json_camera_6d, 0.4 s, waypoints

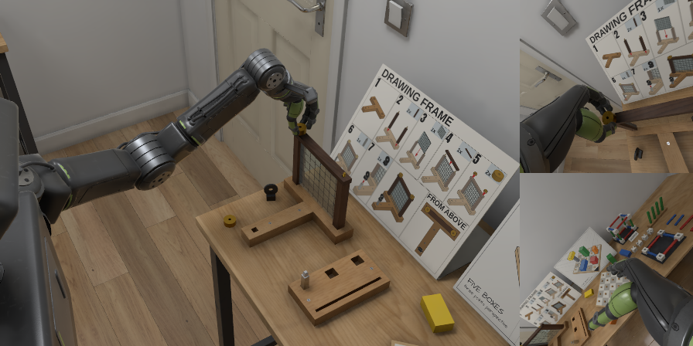R 172 286 726, 17 -35 92, 93 38 -3, 96, tips 15 -12 123, 21 106 124, 4 106 125, -13 107 122, -28 104 102. L 92 -105 1375, 1 74 67, -66 51 -55, 21, tips 17 -29 124, 24 -65 125, 5 -66 125, -10 -40 61, -21 -40 55. Base. Camera 1052, -1 -74 -68
{"right": {"position": [0.172, 0.286, 0.726], "rotation": [0.336, -0.858, -0.388, 0.926, 0.377, -0.031], "gripper": 0.096, "thumb": [0.015, -0.012, 0.123], "index": [0.021, 0.106, 0.124], "middle": [0.004, 0.106, 0.125], "ring": [-0.013, 0.107, 0.122], "little": [-0.028, 0.104, 0.102]}, "left": {"position": [0.092, -0.105, 1.375], "rotation": [0.749, 0.440, -0.495, -0.663, 0.508, -0.550], "gripper": 0.021, "thumb": [0.017, -0.029, 0.124], "index": [0.024, -0.065, 0.125], "middle": [0.005, -0.066, 0.125], "ring": [-0.010, -0.040, 0.061], "little": [-0.021, -0.040, 0.055]}, "base": [0.000, 0.000, 0.000]}

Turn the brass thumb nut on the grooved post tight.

{"right": {"position": [0.173, 0.286, 0.726], "rotation": [0.336, -0.858, -0.388, 0.926, 0.377, -0.032], "gripper": 0.096, "thumb": [0.015, -0.012, 0.123], "index": [0.021, 0.106, 0.124], "middle": [0.004, 0.106, 0.125], "ring": [-0.013, 0.107, 0.122], "little": [-0.028, 0.104, 0.102]}, "left": {"position": [0.092, -0.106, 1.374], "rotation": [0.136, 0.662, -0.737, -0.991, 0.102, -0.090], "gripper": 0.006, "thumb": [0.016, -0.045, 0.119], "index": [0.023, -0.058, 0.123], "middle": [0.005, -0.057, 0.122], "ring": [-0.010, -0.041, 0.057], "little": [-0.021, -0.041, 0.052]}, "base": [0.000, 0.000, 0.000]}
